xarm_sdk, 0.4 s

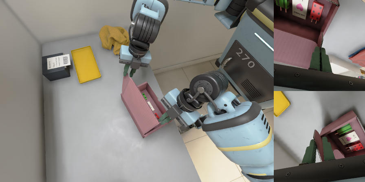R 567 -200 180, 30 5 -95, -90 33 -27, 17. L 523 37 185, 42 7 -91, -23 97 -3, 2. Base. Camera 671 80 646, -20 -37 -91, -92 39 5
right.set_servo_cartesian([567.3, -199.7, 179.6, -164.3, 8.3, -107.9])
right.set_gripper_position(132)
left.set_servo_cartesian([523.3, 37.3, 185.0, -178.3, 25.0, -166.1])
left.set_gripper_position(15)
base.move(0.0, 0.0, 0.0)

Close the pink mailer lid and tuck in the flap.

right.set_servo_cartesian([551.7, -185.1, 174.9, -170.4, 14.4, -136.3])
right.set_gripper_position(105)
left.set_servo_cartesian([523.5, 37.2, 184.8, -178.2, 25.0, -165.7])
left.set_gripper_position(0)
base.move(0.2, -0.1, 0.0)
